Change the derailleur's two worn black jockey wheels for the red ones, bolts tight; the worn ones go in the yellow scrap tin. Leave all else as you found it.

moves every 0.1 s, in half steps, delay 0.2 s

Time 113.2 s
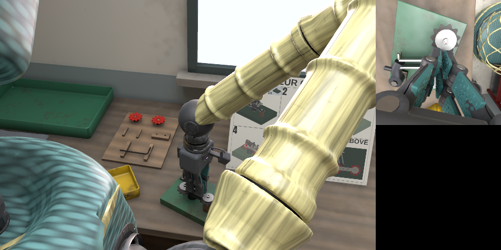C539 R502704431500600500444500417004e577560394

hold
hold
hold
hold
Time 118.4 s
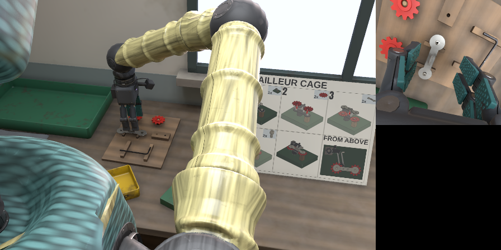C539 R453705508504600503494503400064e523592433

R556468417507442502500
R557474418508440500500
R557478418509438497500
R556482419509438497500e588474444
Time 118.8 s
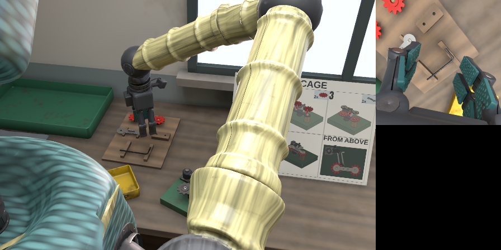C539 R465697491500599511536510407064e545579424

R554484421510438496500e588482442
R557486421511438495500e582482439
R556486419512438492500e580484436
R555488418513440490500
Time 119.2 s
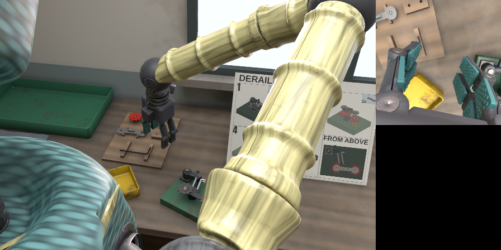C539 R476693475497598518571515431064e564572411

R556490419513440490500
R557490418513442490500e573488423
R559492417513444488500e574494419
R557494415513448488500e572498416
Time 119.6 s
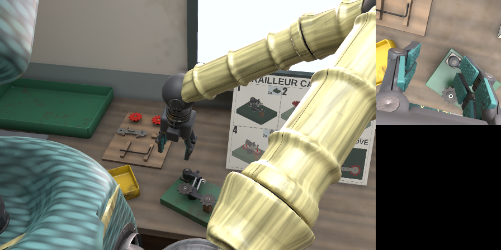C539 R489691457493596526595515473064e581568395

R555498418512452489500e567500414
R550502428510460490500e557506421
R543508437509470492500e548512432
R529518456506480492500e537516457
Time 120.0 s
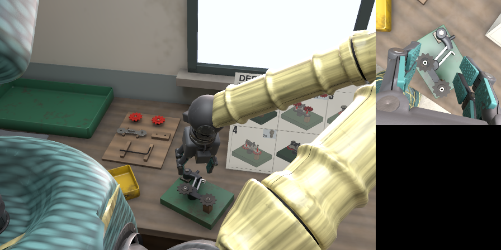C539 R503689437488593534598506518064e597568376

R518524472503486494500e520518481
R509524489500492497500
R503520497
R499512499
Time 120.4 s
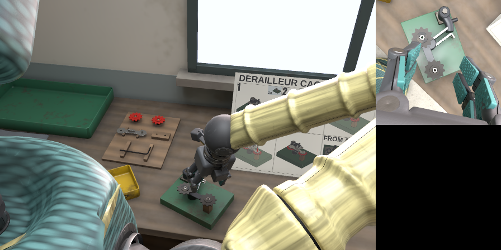C539 R509693428487592536594500533064e606572366

hold
hold
hold
hold
R501516501
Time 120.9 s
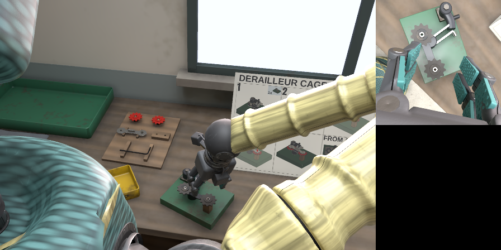C539 R509696428487593536594500533064e606573367

R501534501
R501542501
R501538501
R500530500e507532510
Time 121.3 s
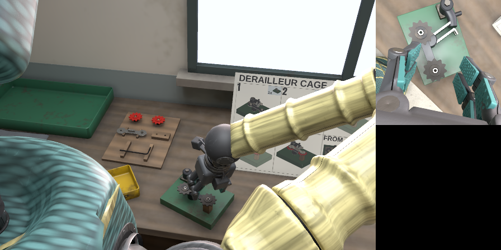C539 R510700428487593536594500533064e606575369

R499522499501500499460e507526507
R500512500500500500460e503512503
R500502500500500500460e500502500
R499498499500500500490e501500499
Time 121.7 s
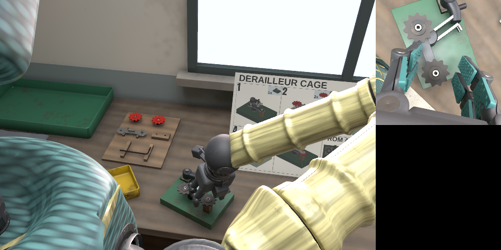C539 R510706428488593536594500533059e606581372

R499498499501500501490e503498497
R500488500500500500490e500490494
R499476501e499480490
R493466501500500500500e492474491
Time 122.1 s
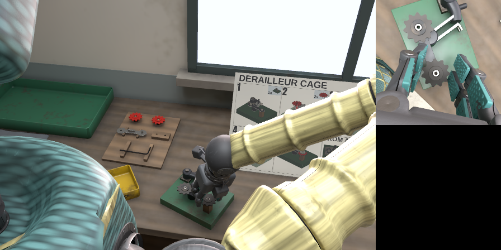C539 R510706428487592536594500533045e607582372

R482462504e487470501
R456460512e470466529
R429462518501498499500e448466558
R402472524e428470584
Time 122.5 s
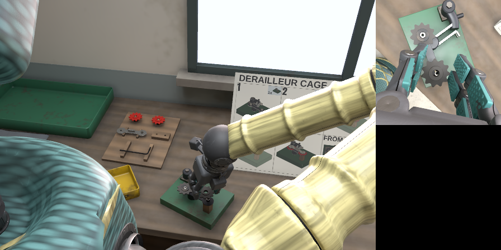C539 R507699429487592536594500533045e605576370

R386480528501496501500e410480597
R379490529e403488601
R379496529501496501500e401498596
R380502528501496501500e399506591
